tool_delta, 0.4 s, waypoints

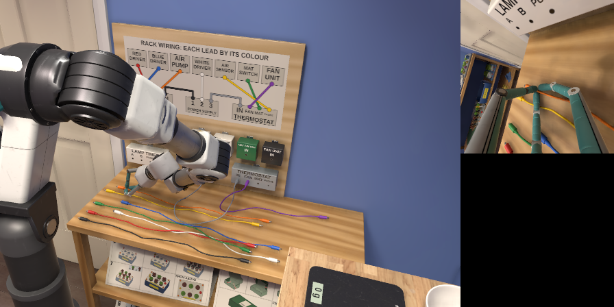R -362 867 1205, -58 67 46, 53 74 -41, 5, tips 0 -5 200, 10 4 199, -10 4 199. Base. Camera 1629, 2 50 87, 100 -4 0

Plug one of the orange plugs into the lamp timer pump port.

R497498497500500500495t500501499i493498500m507498500 B500500500
